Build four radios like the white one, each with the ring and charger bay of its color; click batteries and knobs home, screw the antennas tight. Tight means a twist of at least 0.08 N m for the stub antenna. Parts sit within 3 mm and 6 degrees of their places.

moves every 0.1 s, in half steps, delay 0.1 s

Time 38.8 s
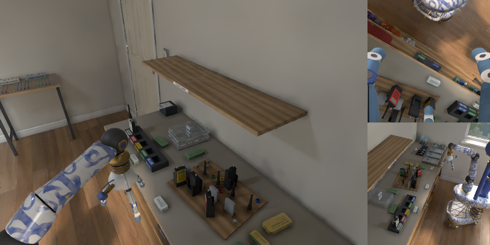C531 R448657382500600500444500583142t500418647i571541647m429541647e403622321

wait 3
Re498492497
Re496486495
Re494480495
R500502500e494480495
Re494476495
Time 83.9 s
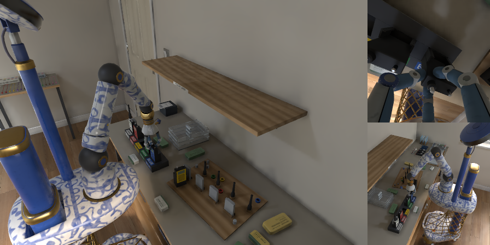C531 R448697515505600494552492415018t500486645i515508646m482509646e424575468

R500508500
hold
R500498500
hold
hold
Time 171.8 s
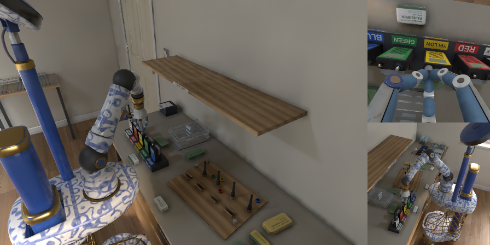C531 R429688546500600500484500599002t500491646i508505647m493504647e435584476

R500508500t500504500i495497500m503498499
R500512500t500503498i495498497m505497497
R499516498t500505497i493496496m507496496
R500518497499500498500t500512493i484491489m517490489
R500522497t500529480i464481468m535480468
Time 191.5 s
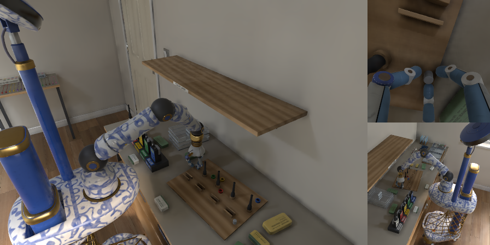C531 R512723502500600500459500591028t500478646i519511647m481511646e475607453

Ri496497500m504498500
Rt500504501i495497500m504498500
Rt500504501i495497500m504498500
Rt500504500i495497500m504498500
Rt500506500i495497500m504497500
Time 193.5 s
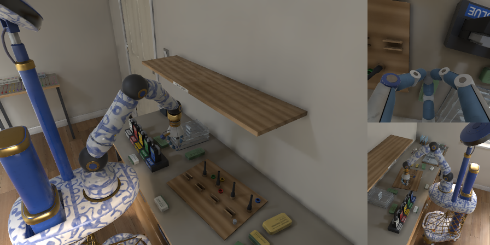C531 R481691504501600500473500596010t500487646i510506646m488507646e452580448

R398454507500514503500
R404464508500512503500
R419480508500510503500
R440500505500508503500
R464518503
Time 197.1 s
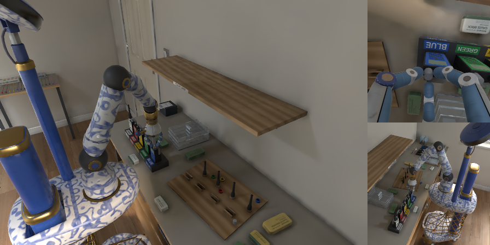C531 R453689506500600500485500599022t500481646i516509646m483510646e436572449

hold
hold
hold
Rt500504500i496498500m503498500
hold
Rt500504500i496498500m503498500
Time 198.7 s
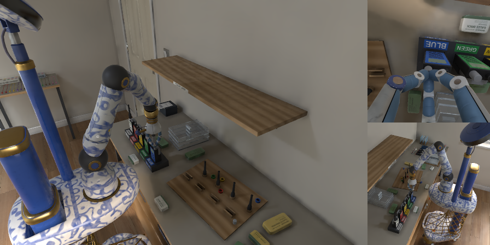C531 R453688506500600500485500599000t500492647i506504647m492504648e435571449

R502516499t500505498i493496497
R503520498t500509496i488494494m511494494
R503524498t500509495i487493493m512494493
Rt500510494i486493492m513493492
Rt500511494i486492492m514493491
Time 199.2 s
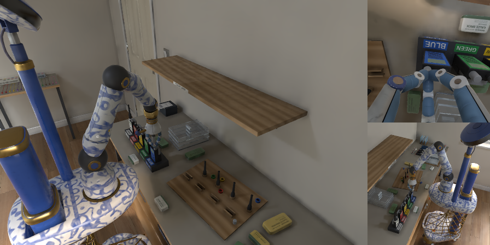C531 R453689507500600501484499599000t500492647i506503646m492503647e436572449

Rt500512493i485492491m516493490
Rt500513493i484491490m517492489
R501500502500500500500t500514493i483491490m518491489
Rt500515492i482490489m519491488
R501502502t500515492i482490488m519490487
Rt500516491i481489487m520490486
Rt500517490i480489486m521489485
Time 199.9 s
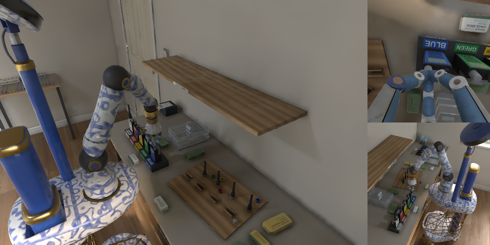C531 R453689507500600501484499599000t500492647i505502646m493503647e436572449

R500500500i479488485m521489484
Rt500518489i478488484m522488483
Ri478488483
Rt500519488i477488482m523487482
Rt500519487i477488481m524487480
R500506500t500516488i479489483m521488482
R499516496t500504494i492497492m508495491
R498514497499502498500t500489500i509507500m492504499
R498496497497500500500t500482501i517512502m485509501
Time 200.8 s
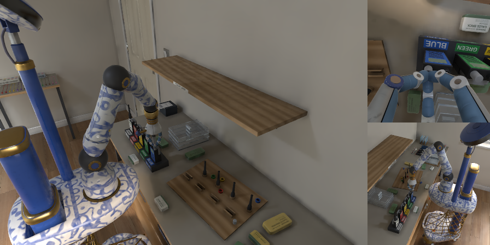C531 R453689506500600501484499599000t500492644i504503644m493503645e436572449

R503474495
R510458490t500491501i514508503
R522460480t500498501i505502501m497502501
R540472463i501500500
R556486445500502500500t500501500i499499500
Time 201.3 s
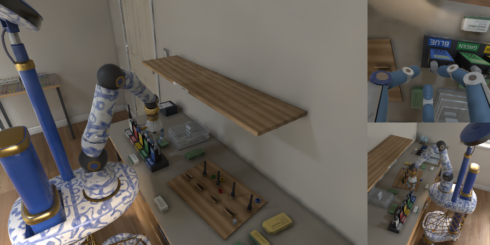C531 R456682503500600500484500599033t500475646i521514647m479511646e432569446

R570498431t500501500i499499500m501500500
R577508423500502500500t500501500
R580514421t500501500i499499500m501500500
R580518421499502498500t500501500i499499500m501500500
R580520421499502498500t500501500i499498500m501500500
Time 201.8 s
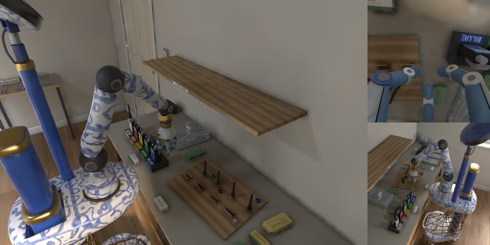C531 R475683485499600500486500599031t500477646i520512647m480511647e433569438

R578522422499502498500m501500500
R580524421499502498500
R580524421499502498500
R578524422
R578524422499502498500
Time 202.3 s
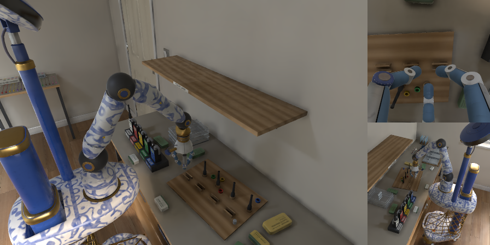C531 R496689464499600500487500599029t500478646i519511647m481511647e444573431

R578524422499504498500
R578524422
R580524424
R580524424499502498500e548544457
R578526422e548548457
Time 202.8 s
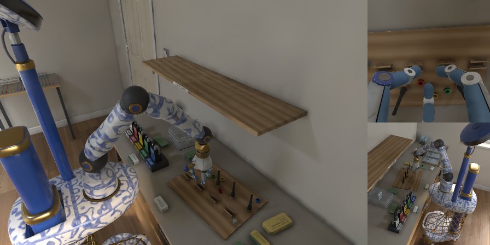C531 R517696444499600500489500599028t500478646i519511647m481511647e457581423

R578528422500502497500e544550462
R580528424500502497500
R578530425
R578534425499502498500
R573538431499504498500
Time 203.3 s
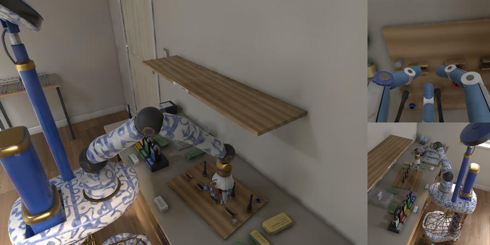C531 R538703423499600500491500600028t500478646i519511647m481511647e469596412

R562542440
R545542457
R527540476
R514530492
hold
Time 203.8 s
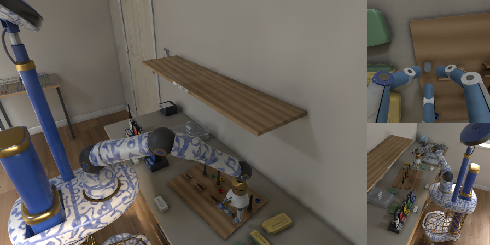C531 R550714411499600500492500600028t500478646i519511647m481511647e478613407

hold
hold
R500500500
R500502500
R500514500500504500500
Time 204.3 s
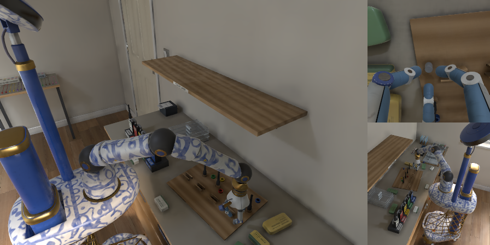C531 R550715411500600500492500600028t500478646i519511647m481511647e479614407

R500528500500508500500
R500536500500508500500
R500534500
R498522501
hold
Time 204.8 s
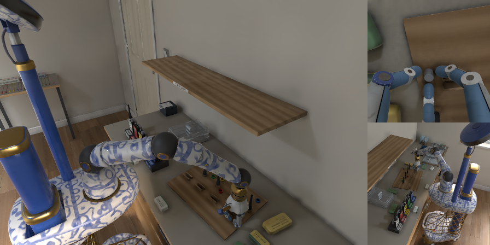C531 R550722411500600500497500600028t500478646i519511647m481511647e481618408

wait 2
Rt500502500i498499500m502499500
Rt500504500i495498500m505498500
Rt500504500
Rt500504500i495497500m505498500
Rt500504500i495497500m505497500
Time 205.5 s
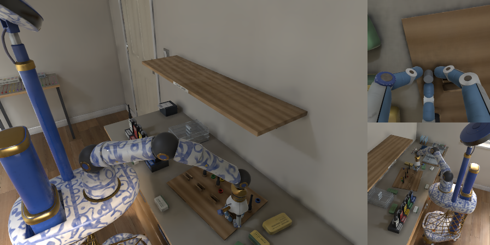C531 R550723411500600500497500600021t500481646i516509647m484509647e481618408

Rt500504500i495497500
Rt500504500i495497500m505497500
Rt500501500i497498499m503498499
Rt500506497i491495495m509495495
Rt500510494i486491490m515492490
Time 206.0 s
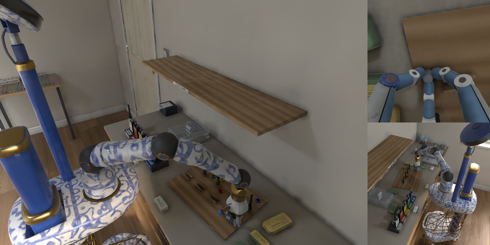C531 R550722411500600500497500600013t500484647i512507648m488507648e481618408

R500498500t500513493i484490489m517491489
R498484501m515491491
R497466505i485491490m514492491
R487450516
R474446528
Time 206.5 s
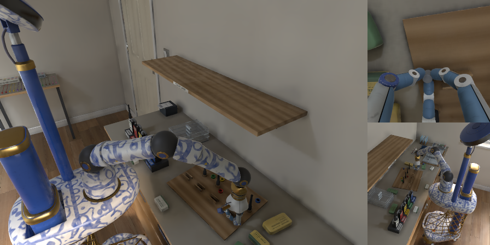C531 R550719411500600500497500600010t500485646i510506646m489506646e480616408

R457446549500498500500
R442450569
R433456579501498502500
R428462583
R426468584501498502500
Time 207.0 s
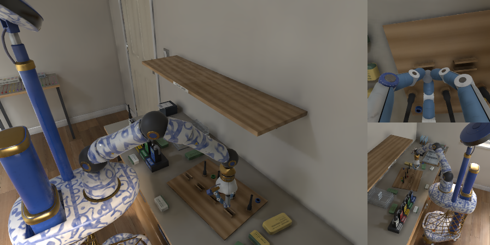C531 R538706425501600500496500600010t500485646i510506646m489506646e471598414

R426472587
R426476587501498502500
R426478587i486490491
R425480588500498503500
R425480588500498503500
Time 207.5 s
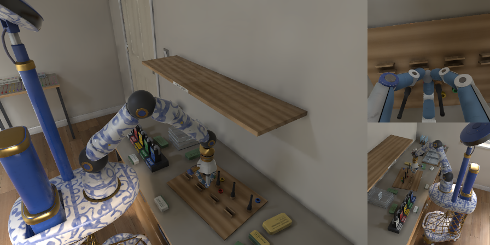C531 R519699447501600500494500600010t500485646i510506646m489506646e460584424

R426480587501496502500m513491492
R426480587
R426482587
R426482587500498503500
R425482585
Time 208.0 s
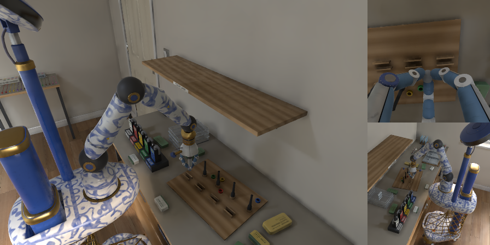C531 R499694470501600500492500600010t500485646i510506646m489506646e450577435

R425482585501498502500e474488528
R426482587
R426482587501498502500
R426482587500496500500
R426482587
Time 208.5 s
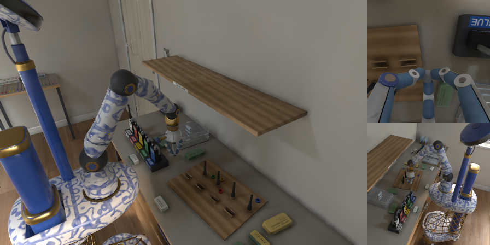C531 R479690493500600500491500600010t500485646i510506646m489506646e443574444

R426484587501498502500i487489491m513492492
R426484587501498502500
R426484587501498502500
R425484586501498502500
R425484585501498502500
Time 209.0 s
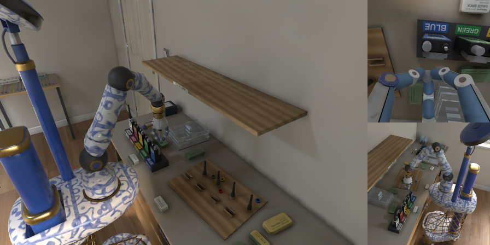C531 R460685516501600500488500599010t500485646i510505646m489506646e438574454

R426484587
R425486588500498500500
R426488587500496500500
R425490585
R425492585
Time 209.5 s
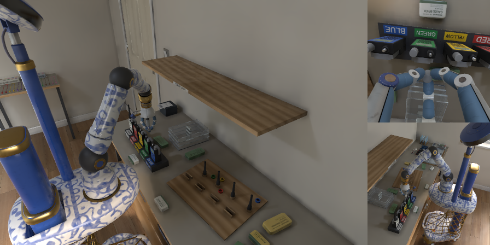C531 R440681539500600499486501599010t500485646i510505646m489506646e435579468

R426498587503498500500
R428504586
R439512571
R453522553503498500500
R472528532
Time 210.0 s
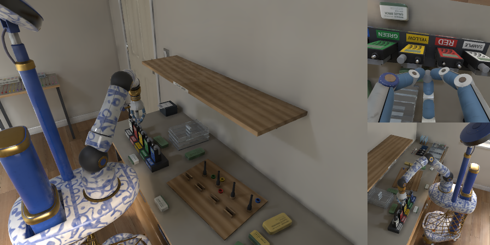C531 R421681560500600499485501599010t500485646i510505646m489506646e429590485

R485530517
R495520507500500500500
R498508501
Rt500514493i487489491m512492493
hold
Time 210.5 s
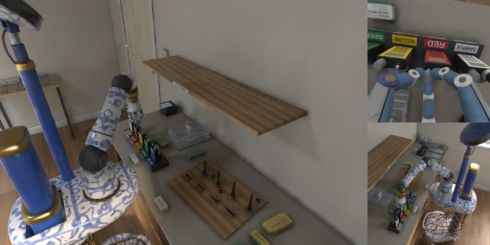C531 R417687565500600500484500599010t500485646i510505646m489506646e427595491

hold
hold
R500502500
R498506501e507504502
R496508501e507506502
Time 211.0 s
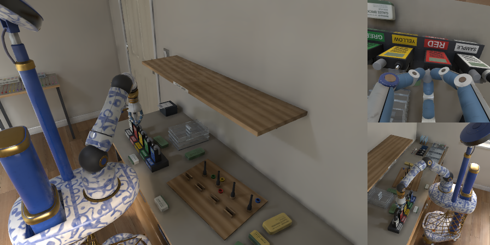C531 R417687565500600500484500599010t500485646i511505646m489506646e427594491

R497508500
R499508498
R500510500
R500510500
R500510500
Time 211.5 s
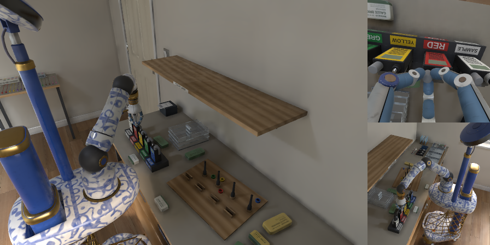C531 R417690565500600500484500599010t500485646i511505646m489506646e428596491

R500508500
R500508500
R500508500
hold
hold
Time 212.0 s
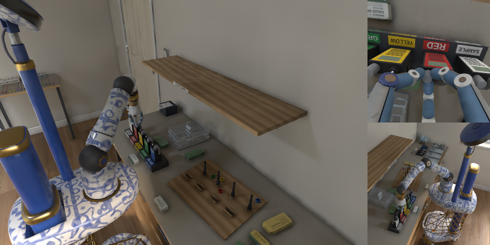C531 R417692566500600500484500599010t500485646i511505646m489506646e428597492

R499500498i488490492m511492493
Rt500507497i494495496m506496497
R500500500500502500500t500499500i500500501m501500500
Ri501500500m499501500
R500500500500498500500t500498500i501500500m499501500
R499500498500498500500t500498499i502501499m498501499
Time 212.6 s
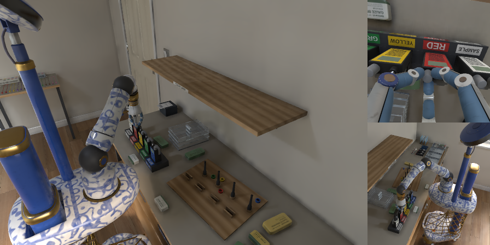C531 R417692566500600500485500599013t500483646i512506647m488507647e428597492

R500500497500502500500t500497500i503501500m497501500
R502492499500502500500i503501500m497501500
R502484499500498500500t500499500i502501500m497501500
R502478499t500501500i503502500m498501500
R502476499t500501500m498501500
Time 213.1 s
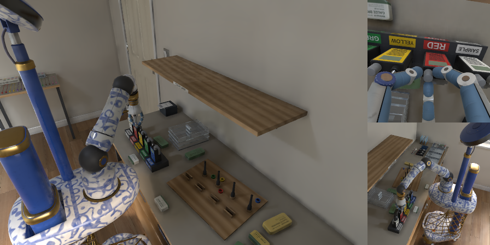C531 R417691565500600500484500599020t500480646i515507647m485508646e428596492

R503482500t500500501i502502500m499501500
hold
Rt500499500
Rm500501500
Rt500504500i497499500m502499500
R500500500500502500500t500505500i496498500m504498500
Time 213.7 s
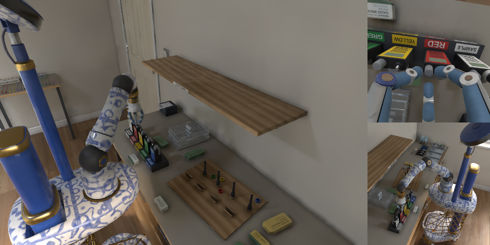C531 R417687565500600500484500599023t500480647i517509647m483509646e428595491

Rt500505500i496498500
Rt500505500i496498500m504498500
Rt500505500i496498500m504498500
R499500498500498500500t500505500i496498500m504498500
Rt500505500i495497500m504498500
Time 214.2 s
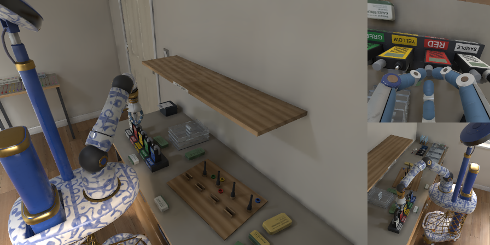C531 R417687565500600500485500599011t500488647i512507647m488507646e428595491

R500500500t500505500i495497500m504498500
Rt500505500i495497500m504498500
R500502500t500504500i495497500m504497500
R500504500m504497500
R500508500t500505498i494496497m504497498
